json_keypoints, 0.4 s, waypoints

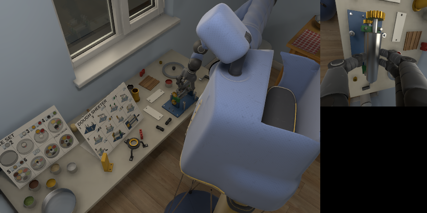R 360 -602 160, 25 -9 -96, 90 -35 26, 29, tips 0 -28 176, 15 23 177, -15 24 177. Base. Camera 46 692 1523, 23 -60 -77, -93 -35 0
{"arm": {"points": [330.6, -590.9, 276.2, 338.1, -593.3, 154.0, 382.1, -610.5, 166.9], "thumb": [0.0, -28.0, 175.7], "index": [15.2, 23.5, 177.3], "middle": [-15.2, 23.5, 177.4]}, "base": [0.0, 0.0, 0.000]}

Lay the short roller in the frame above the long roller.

{"arm": {"points": [332.9, -590.6, 253.3, 347.3, -596.2, 133.1, 377.8, -608.2, 142.1], "thumb": [0.0, -3.4, 165.8], "index": [15.2, 4.7, 170.8], "middle": [-15.2, 4.8, 170.8]}}
